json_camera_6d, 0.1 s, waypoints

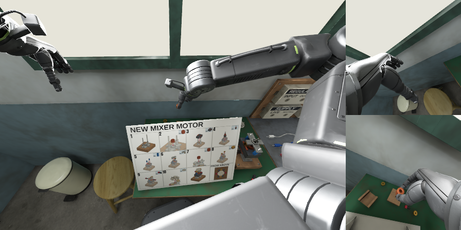R 27 -43 494, -27 69 67, 13 -66 74, 7, tips 13 26 104, 13 53 106, 6 38 52, -9 35 48, -18 35 43. L -305 -104 322, 0 67 75, 31 71 -63, 81, tips 13 10 103, 18 -89 104, 3 -90 105, -11 -90 102, -24 -88 86. Base. Camera 1391, 0 -66 -75
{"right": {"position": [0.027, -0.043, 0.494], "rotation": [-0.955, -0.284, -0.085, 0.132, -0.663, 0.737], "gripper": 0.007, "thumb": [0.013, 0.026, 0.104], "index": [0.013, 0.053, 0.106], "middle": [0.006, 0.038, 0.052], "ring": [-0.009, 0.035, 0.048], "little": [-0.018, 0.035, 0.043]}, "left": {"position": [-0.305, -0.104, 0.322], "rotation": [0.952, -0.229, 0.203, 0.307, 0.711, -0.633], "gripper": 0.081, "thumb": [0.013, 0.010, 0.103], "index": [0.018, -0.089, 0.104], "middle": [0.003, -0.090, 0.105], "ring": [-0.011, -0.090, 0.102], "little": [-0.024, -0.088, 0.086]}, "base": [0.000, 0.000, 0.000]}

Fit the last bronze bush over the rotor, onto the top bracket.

{"right": {"position": [0.137, -0.055, 0.451], "rotation": [-0.963, -0.095, -0.254, -0.130, -0.661, 0.739], "gripper": 0.000, "thumb": [0.014, 0.038, 0.100], "index": [0.015, 0.041, 0.102], "middle": [0.006, 0.038, 0.052], "ring": [-0.008, 0.034, 0.048], "little": [-0.017, 0.034, 0.043]}, "left": {"position": [-0.305, -0.104, 0.322], "rotation": [0.952, -0.229, 0.205, 0.307, 0.712, -0.632], "gripper": 0.081, "thumb": [0.013, 0.010, 0.103], "index": [0.018, -0.089, 0.104], "middle": [0.003, -0.090, 0.105], "ring": [-0.011, -0.090, 0.102], "little": [-0.024, -0.088, 0.086]}, "base": [0.000, 0.000, 0.000]}
